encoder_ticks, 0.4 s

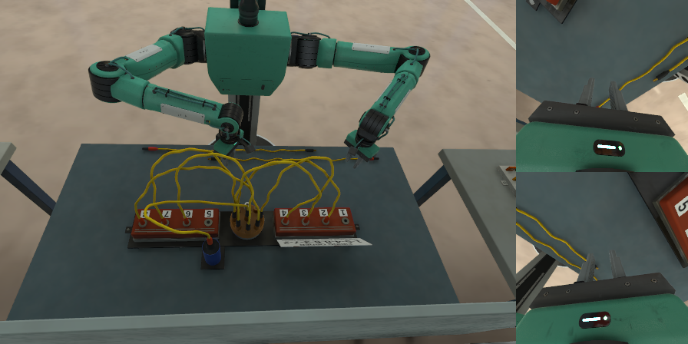R joints 105 27 -101 108 101 -85 23, 513 -68 143, -2 -5 -100, 83 -55 1, 28. L joints 116 70 -116 113 96 -86 -14, 508 404 132, -1 2 -100, -81 -58 0, 29. Torso joints 574. Base. Camera 1135 -39 945, -58 8 -81, 4 100 7
3238,2359,898,3282,3202,1084,2305,28,3367,2849,724,3329,3145,1070,1886,29,574,0,0,2048

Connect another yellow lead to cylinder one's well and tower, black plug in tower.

3247,2262,851,3298,3250,952,2233,28,3399,2876,668,3408,3026,898,1760,29,572,0,0,2048
